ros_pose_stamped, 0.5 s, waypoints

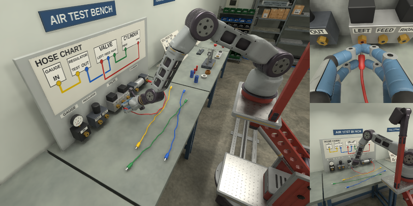R 863 328 930, 80 0 -59, 0 -100 0, 0, tips 18 -5 145, 18 5 145, -18 13 145, -18 -12 146. Camera 334 946 1556, 37 -71 -60, -88 -47 0
pose: {position: {x: 0.8627, y: 0.3281, z: 0.9299}, orientation: {x: -0.893, y: -0.002, z: -0.451, w: 0.001}}
gripper: {position: 0.0000}
thumb: {thumb_x: 0.0184, thumb_y: -0.0045, thumb_z: 0.1449}
index: {index_x: 0.0184, index_y: 0.0047, index_z: 0.1455}
middle: {middle_x: -0.0184, middle_y: 0.0127, middle_z: 0.1454}
ring: {ring_x: -0.0184, ring_y: -0.0123, ring_z: 0.1455}

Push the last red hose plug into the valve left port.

pose: {position: {x: 0.8908, y: 0.3253, z: 0.9283}, orientation: {x: -0.894, y: 0.000, z: -0.447, w: 0.004}}
thumb: {thumb_x: 0.0184, thumb_y: 0.0188, thumb_z: 0.1294}
index: {index_x: 0.0184, index_y: -0.0306, index_z: 0.1194}
middle: {middle_x: -0.0184, middle_y: -0.0242, middle_z: 0.1219}
ring: {ring_x: -0.0184, ring_y: 0.0243, ring_z: 0.1220}
